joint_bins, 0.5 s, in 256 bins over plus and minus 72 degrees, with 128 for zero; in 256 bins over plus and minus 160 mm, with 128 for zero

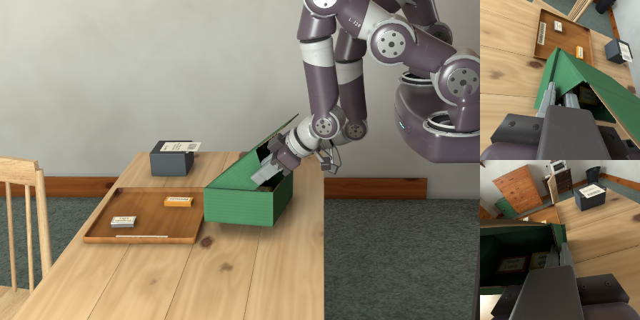R joints -24 21 86 80 26 -75 11, 452 -117 903, 93 -5 -37, -10 -99 -13, 7. L joints -4 61 -21 148 166 57 -164, 482 113 942, 71 -25 -66, -12 -96 24, 20. Torso joints 761. Base. Camera 373 1487 1520, 10 -93 -36, -99 -9 -5

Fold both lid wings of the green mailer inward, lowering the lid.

127 127 128 129 129 127 129 17 128 128 128 128 127 128 128 46 128 128 128 128
